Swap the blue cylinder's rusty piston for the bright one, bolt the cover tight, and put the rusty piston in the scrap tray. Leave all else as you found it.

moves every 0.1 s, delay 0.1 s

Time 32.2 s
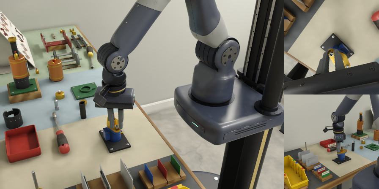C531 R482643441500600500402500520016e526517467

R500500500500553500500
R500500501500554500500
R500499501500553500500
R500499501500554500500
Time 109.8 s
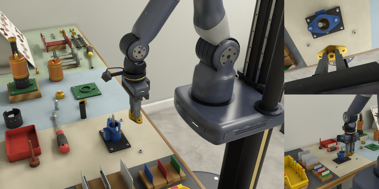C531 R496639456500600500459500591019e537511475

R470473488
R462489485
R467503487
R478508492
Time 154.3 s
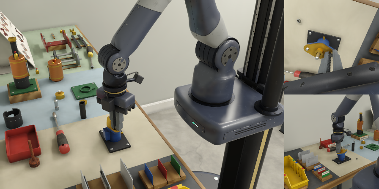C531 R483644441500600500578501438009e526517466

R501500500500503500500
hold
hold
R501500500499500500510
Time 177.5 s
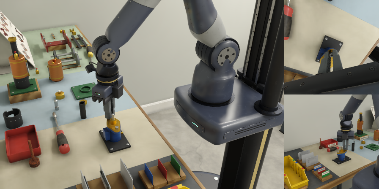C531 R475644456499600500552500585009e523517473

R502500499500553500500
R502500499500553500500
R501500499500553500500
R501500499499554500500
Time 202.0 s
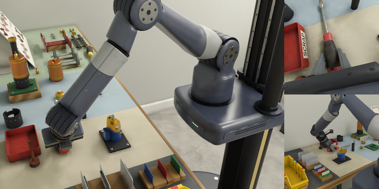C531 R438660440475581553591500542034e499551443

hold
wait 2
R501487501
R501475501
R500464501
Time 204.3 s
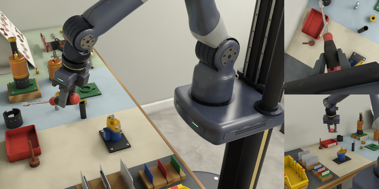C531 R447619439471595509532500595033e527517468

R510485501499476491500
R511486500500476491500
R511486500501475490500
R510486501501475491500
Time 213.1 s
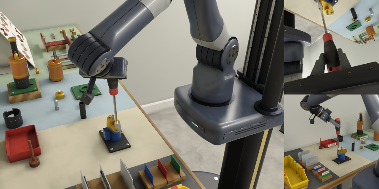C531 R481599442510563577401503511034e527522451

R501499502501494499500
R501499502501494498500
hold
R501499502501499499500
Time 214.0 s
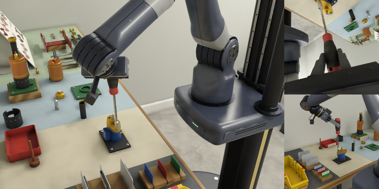C531 R481598442505562578400503504033e529521451

R500480501500479500500
R499479502499474501500
R498480506499473500500
R495486512500474500500
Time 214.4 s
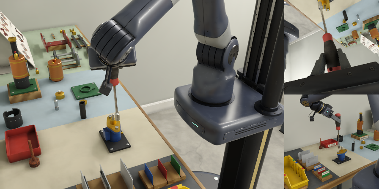C531 R481591442485562577402503479033e538516456

R492492516500474500500
R491496518499475500500
R491498519499474500500
R492501519500474500500
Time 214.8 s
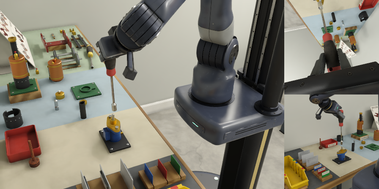C531 R478587448457562565418503443033e549510469

R492504518500475500500
R494510513500475500500
R497515508500476500500
R499518503500482500500
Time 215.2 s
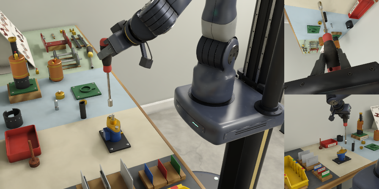C531 R475589455435562544446503416033e560507483

R500516500500490499500
R500510500500496499500
hold
hold
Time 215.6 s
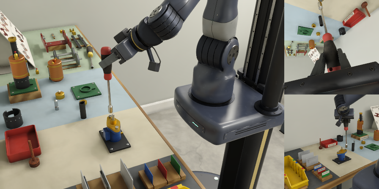C531 R474595456428562531462503407033e562507486

hold
R500500500499506501500
R500501499498512502500
R500501499498515501500
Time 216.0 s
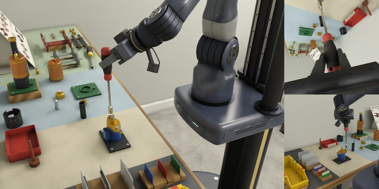C531 R475596456430562535457502410033e561507485

R500501500499514500500
R500501501500509500500
R500502501
R500501501
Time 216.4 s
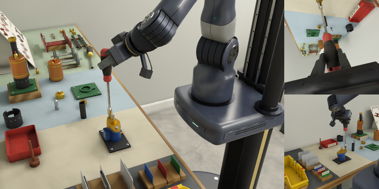C531 R474596456436562545443501418033e556507479

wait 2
R500500501
R500501501
R500502501
R501503501
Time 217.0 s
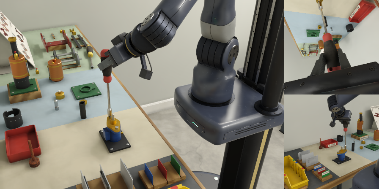C531 R474597456436562545443501418033e556507479

R501504501
R500503501
R500502501
hold
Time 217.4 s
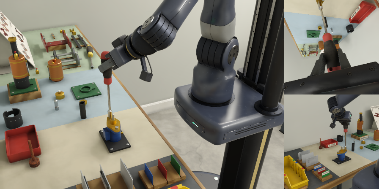C531 R475599456436562545443501418033e555508478

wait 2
R500500500
R500501501500501500500
R500500501500508500500
R500500501500515500500
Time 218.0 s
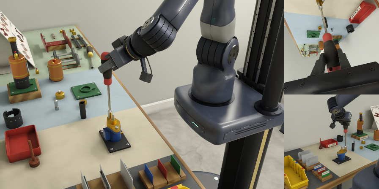C531 R475599456436562545442501418033e554508477

R500500501500518500500
R500500502500519501500
R500500502500520501500
R500500502500520501500
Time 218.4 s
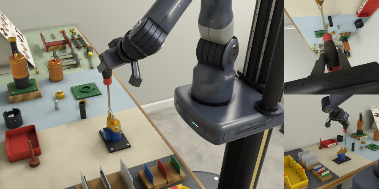C531 R475599456450563559424501435033e548510470

R500500502500520501500
R500500502501520501500
R501500502501520501500
R501500502500521501500
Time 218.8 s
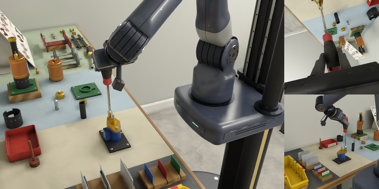C531 R475599456468563571409501458033e541513464

R501500502500521501500
R501500501501521501500
R501500501501521501500
R500500502500521501500
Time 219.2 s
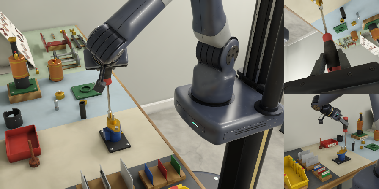C531 R475599456490562578401501486033e533517459

R501500502500521501500
R501500501500521501500
R501499501500521501500
R501499502500520501500
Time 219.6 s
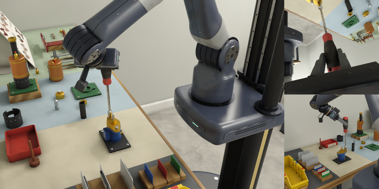C531 R475599457512562578401501515033e525521457

R501499502500521501500
R501499501500520501500
R500499501500514501500
hold
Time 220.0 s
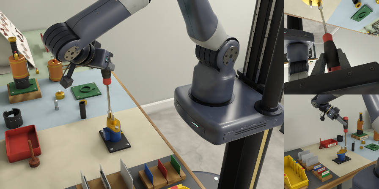C531 R475599457532562572408501540033e519524457

R500499501500498501500
R500499501500493501500
R500499501500493501500
hold
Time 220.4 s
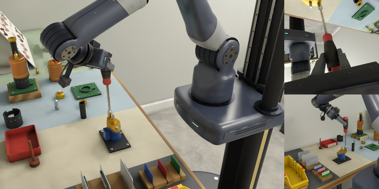C531 R475599457531562572408501539033e519524457

hold
R500494501
R500487501
R501479502500497501500
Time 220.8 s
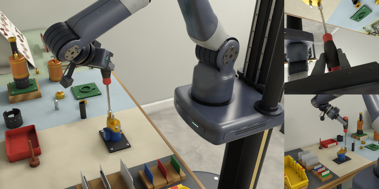C531 R475598457529562573407501537033e520523458

R501473502500493501500
R501477501499485500500
R500484501500478500500
R500491502500475500500
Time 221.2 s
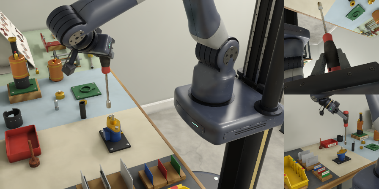C531 R475589457520563575403500525033e526519460

R499497502499477500500
R497500500496488500500
R495501498493502500500
R493501497491513500500
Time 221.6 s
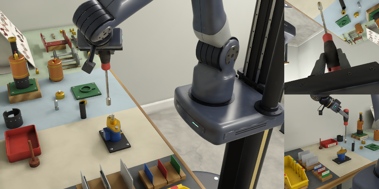C531 R475587457497565576400500496033e535515463

R492502497489519501500
R491503496488522502500
R492504496489523503500
R492505495489522504500
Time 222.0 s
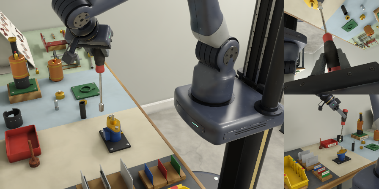C531 R471588455514576564402500521033e529517464

R492505495489522505500
R492506496489522506500
R491507496490522507500
R491507495491522508500
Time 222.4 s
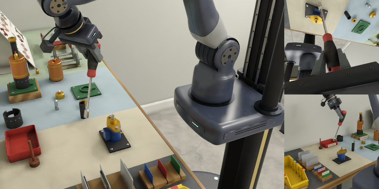C531 R467591452526586543415500552033e524518466

R491508495491522508500
R491509496492521509500
R491510496492522510500
R491510496493522510500
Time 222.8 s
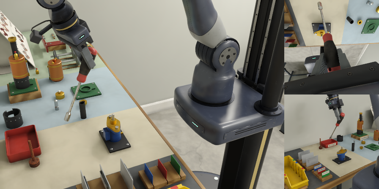C531 R463595450526594522437499577033e523518470

R491511496494522510500
R490512496495522511500
R490512495496522512500
R490513495497522512500
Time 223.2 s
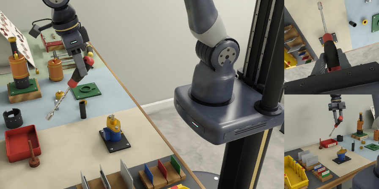C531 R458600448516599506466500594033e525517473

R490513496498522512500
R489514497500522513500
R489514497501522513500
R490515496501522512500
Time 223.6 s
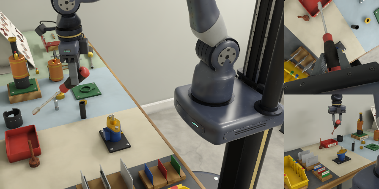C531 R453606446498600501499499600033e527515474

R490515496501521512500
R489516497503522512500
R490517497504522511500
R490518497505522511500
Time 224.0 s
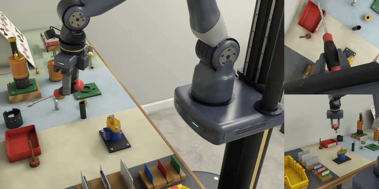C531 R449613444481598507532500595033e527516471

R490519497506522511500
R490519497507522511500
R490521498508522510500
R490524498508522509500
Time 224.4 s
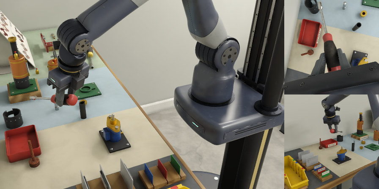C531 R444622442471593523561500579033e522520464

R490527498509522509500
R491532498510522508500
R492537498509520506500
R495544499506514504500
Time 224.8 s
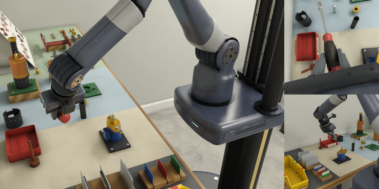C531 R440634441471585545584500554033e511532452

R498547500503507503500
R500541501
R500530500
R501520501500500500500
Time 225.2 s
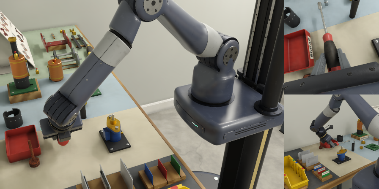C531 R438654440475580554591500542033e502547444

R501514501
R501506501
hold
hold
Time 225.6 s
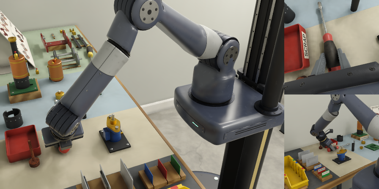C531 R438659440475580554591500542033e499551443

R500504501499500499517
hold
hold
hold
hold
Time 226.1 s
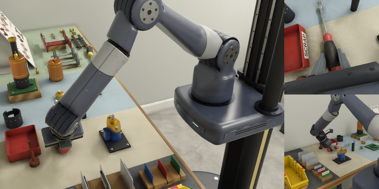C531 R438659440475580554591500542033e499551443

hold
hold
R501499501
hold
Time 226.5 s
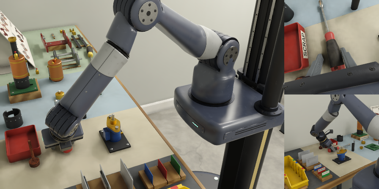C531 R438661440475581554591500542050e499551443

hold
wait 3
R502498501
hold
hold
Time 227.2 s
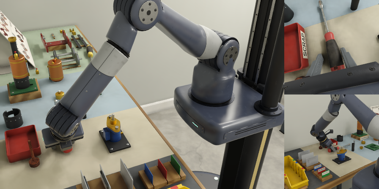C531 R438660440475581554591500542050e499551443

hold
R500480501
R500462500499500500480
R498460496494500498500
R494471491488500495500
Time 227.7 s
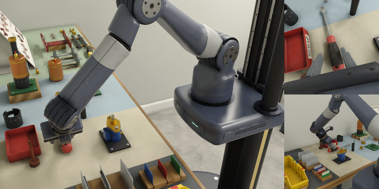C531 R438652440475581553591500542045e502545445

R490476487485500493500
R488477484484500493500
R487478483484500493500
R487480482484500493500
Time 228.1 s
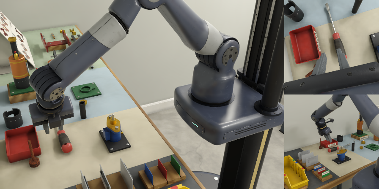C531 R434641434483592536591500542030e504539451

R484485480485500493500
R482491478485500493500
R481498477485500493500
R483502478485500494500
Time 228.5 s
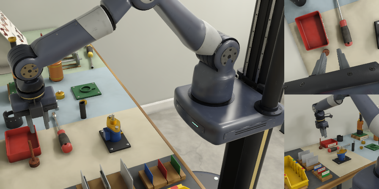C531 R427634425494599514591500542030e499542454

R490502487491500496500
R497500497
hold
R501500501
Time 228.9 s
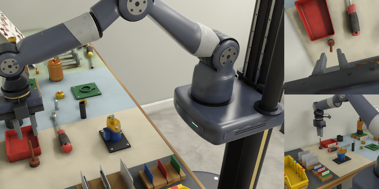C531 R422635419500600501590500543030e494548454

hold
hold
R500513500
R499525500
R500526500
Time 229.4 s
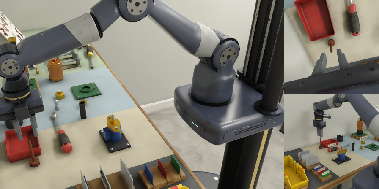C531 R422637419500600500591500542030e494549454

R501517501
R501508501
hold
hold
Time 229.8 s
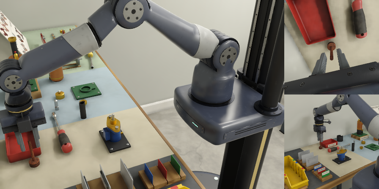C531 R422646419500600501591500542030e492553453

R501499501499500500470
hold
hold
hold
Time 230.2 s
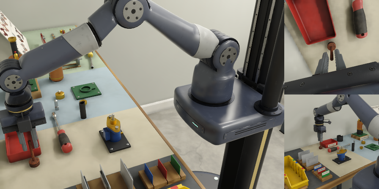C531 R422646419500600500591500543015e492553453

hold
hold
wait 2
R501483501
R499467503
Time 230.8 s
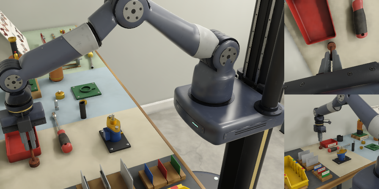C531 R422646419500600500591500542007e492553453

R492464512
R483472524
R476484534
R474495537
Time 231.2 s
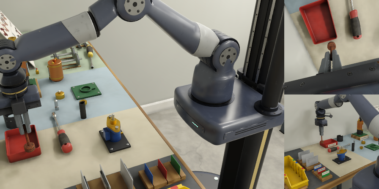C531 R418633424500600500591500542007e492549457

R476504535
R480509529
R489507516
hold
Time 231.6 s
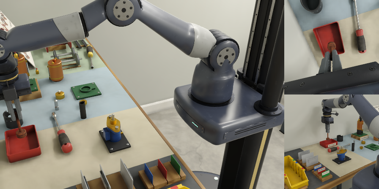C531 R408634438500600500591500543007e486556464

hold
hold
R501509500
R501519500
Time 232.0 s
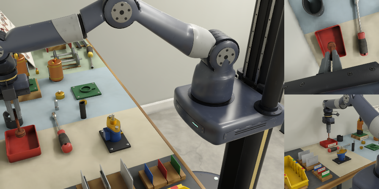C531 R407634439500600500591500542007e485557464

R501520500
R501515500
R501510500
R501507501
